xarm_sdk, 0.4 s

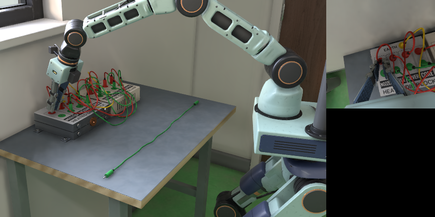R 760 81 92, 38 -13 -92, -32 -95 0, 12. Base. Camera 200 1249 640, 15 -90 -40, -98 -18 3
arm.set_servo_cartesian([759.9, 81.3, 92.5, 180.0, -23.6, -18.9])
arm.set_gripper_position(77)
base.move(0.0, 0.0, 0.0)

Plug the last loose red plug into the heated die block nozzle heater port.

arm.set_servo_cartesian([758.5, 81.5, 73.1, 179.9, -23.1, -18.9])
arm.set_gripper_position(0)
base.move(0.1, 0.0, 0.0)
